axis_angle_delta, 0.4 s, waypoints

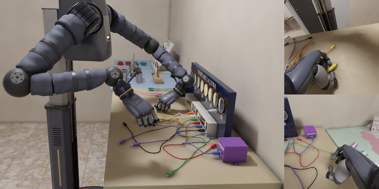R 335 -330 138, 22 26 -94, 77 -64 0, 10, tips 17 29 107, 18 65 107, 7 43 74, -10 40 66, -21 39 59. L 386 215 -1, -20 27 -94, 80 60 0, 12, tips 17 -27 106, 18 -66 108, 7 -43 74, -10 -40 66, -21 -39 59. Base. Camera 375 -1307 558, -6 95 -30, 100 8 2

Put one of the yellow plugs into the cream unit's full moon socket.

right position: -0.1 -0.1 0.0; gripper: 1.1; thumb: -0.1 0.0 0.0; index: 0.0 0.0 0.0; middle: 0.0 0.0 0.0; ring: 0.0 0.0 0.0; little: 0.0 0.0 -0.1
left position: 0.1 0.0 -0.1; gripper: 0.5; thumb: 0.0 -0.5 0.0; index: 0.0 0.5 0.0; middle: 0.0 0.0 0.0; ring: 0.0 0.0 -0.1; little: 0.0 0.0 0.0
base: 0.0 0.0 0.0
